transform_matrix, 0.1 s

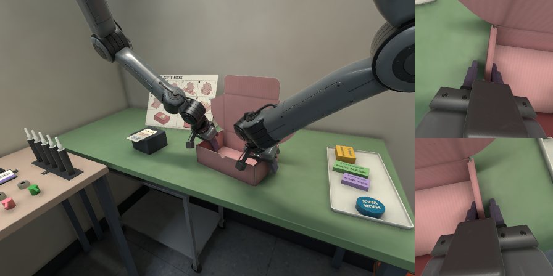R 301 -150 27, 45 -21 -87, -23 -97 12, 28. L 357 104 32, 50 -4 -87, -23 -97 -9, 29. Base. Camera -307 -278 445, 77 47 -44, 49 -87 -7
right matrix: 0.866 -0.226 0.446 0.301 -0.144 -0.967 -0.211 -0.150 0.479 0.119 -0.870 0.027; gripper: 0.028
left matrix: 0.836 -0.235 0.496 0.357 -0.249 -0.968 -0.037 0.104 0.488 -0.092 -0.868 0.032; gripper: 0.029
base: 0.000 0.000 0.000

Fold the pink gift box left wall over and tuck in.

right matrix: 0.855 -0.216 0.472 0.299 -0.127 -0.969 -0.213 -0.158 0.503 0.122 -0.855 0.018
left matrix: 0.832 -0.221 0.509 0.361 -0.253 -0.967 -0.007 0.109 0.494 -0.123 -0.861 0.013; gripper: 0.027
